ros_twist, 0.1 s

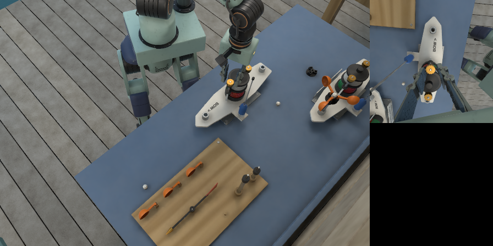R 324 168 182, -1 0 -100, -71 -70 1, 33. Base. Camera 852 -168 1004, -45 15 -88, 31 95 0

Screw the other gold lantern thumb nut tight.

twist: {linear: {x: 0.000, y: 0.000, z: 0.000}, angular: {x: 0.00, y: 0.03, z: 2.05}}
gripper: {position: 0.033}
cmd_vel: {linear: {x: 0.000, y: 0.000}, angular: {z: 0.00}}
